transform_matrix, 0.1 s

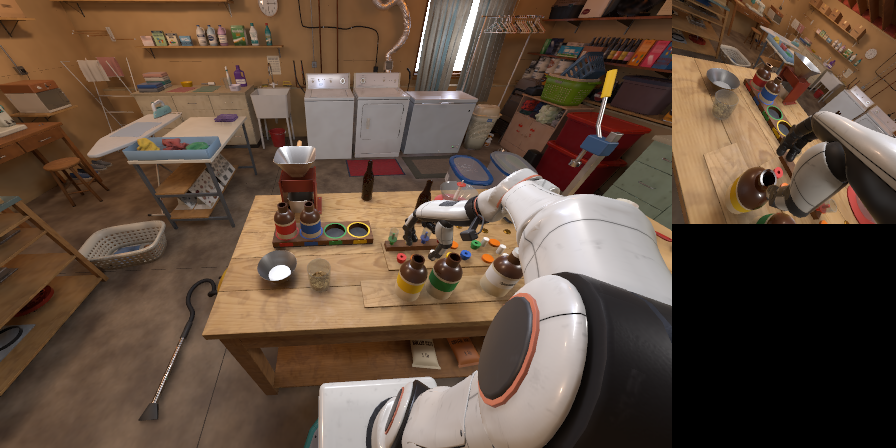R 469 -131 252, 3 0 -100, 85 52 3, 54, tips 21 29 177, 34 104 178, 9 105 178, -14 57 94, -30 56 85. Base. Camera 24 151 748, 75 -4 -66, -5 -100 0
matrix: -0.521 0.853 0.030 0.469 0.853 0.521 0.004 -0.131 -0.012 0.028 -1.000 0.252; gripper: 0.054; thumb: 0.021 0.029 0.177; index: 0.034 0.104 0.178; middle: 0.009 0.105 0.178; ring: -0.014 0.057 0.094; little: -0.030 0.056 0.085
base: 0.000 0.000 0.000

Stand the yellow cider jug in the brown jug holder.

matrix: -0.523 0.852 0.012 0.465 0.852 0.523 -0.004 -0.136 -0.010 0.009 -1.000 0.236; gripper: 0.055; thumb: 0.022 0.029 0.177; ring: -0.014 0.057 0.093
